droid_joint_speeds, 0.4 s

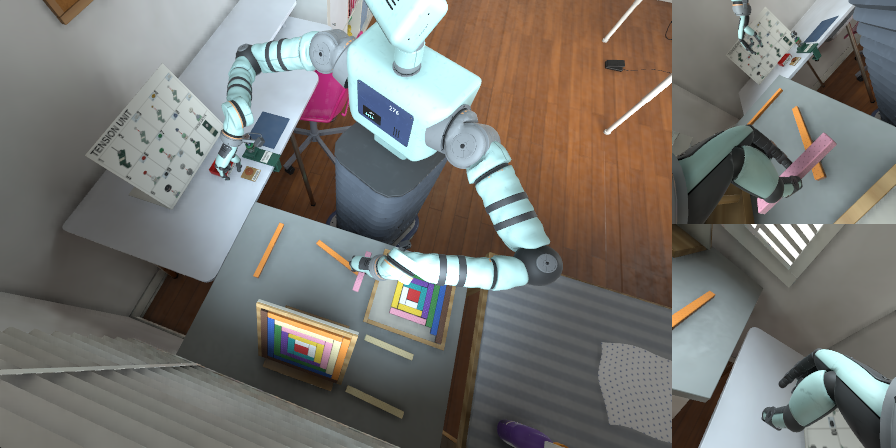R joints 33 67 -24 126 74 -95 81, 469 -280 133, -1 0 -100, 100 0 -1, 18, tips 12 18 105, 12 61 106, 6 36 62. L joints 43 77 -48 122 100 -59 1, 404 220 84, -3 7 -100, -42 90 8, 6, tips 13 -26 104, 13 -51 106, 6 -37 54. Torso joints 242. Base. Camera 623 330 940, -29 -29 -91, -70 72 0

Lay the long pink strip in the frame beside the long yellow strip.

[0.00, 0.00, 0.00, -0.01, 0.00, 0.00, 0.00, 0.77, 0.000, 0.000, 0.000, 0.000, 0.000, 0.000, 0.000, 0.000, 0.000, -0.48, 0.38, 0.13, -0.16, 0.34, 0.32, -0.85, 1.00, 0.000, 0.000, 0.000, 0.000, 0.000, 0.000, 0.000, 0.000, 0.000, 0.000, 0.000, 0.000, 0.000]
